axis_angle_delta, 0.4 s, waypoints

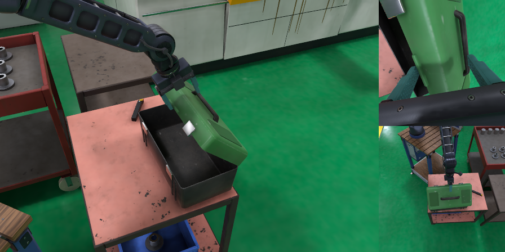R 512 770 923, 24 27 -93, 62 70 36, 90. Camera 833 8 1579, -26 68 -69, 92 38 2

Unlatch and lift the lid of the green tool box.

position: 2.3 2.6 0.2; rotation: -0.75 0.66 0.00 18.4; gripper: 8.7
